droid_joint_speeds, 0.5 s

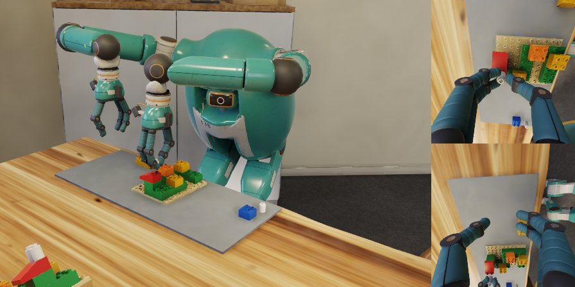R joints 121 71 -75 112 102 -91 -102, 483 -167 124, 0 0 -100, -98 17 0, 45, tips 0 -31 145, 12 30 147, -12 30 146. L joints 122 47 -76 85 -85 90 -125, 575 56 105, 5 -1 -100, -98 17 -6, 6, tips 0 12 145, 12 -11 146, -12 -11 147. Torso joints 327. Base. Camera 1433 666 552, -83 -43 -36, -47 88 3

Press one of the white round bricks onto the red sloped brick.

[0.00, 0.00, 0.00, 0.00, 0.00, 0.00, 0.00, 0.65, 0.000, 0.000, 0.000, 0.000, 0.000, 0.000, 0.000, 0.000, 0.000, -0.03, 0.00, -0.01, 0.02, -0.03, -0.03, 0.01, 1.00, 0.000, 0.000, 0.000, 0.000, 0.000, 0.000, 0.000, 0.000, 0.000, 0.000, 0.000, 0.000, 0.000]
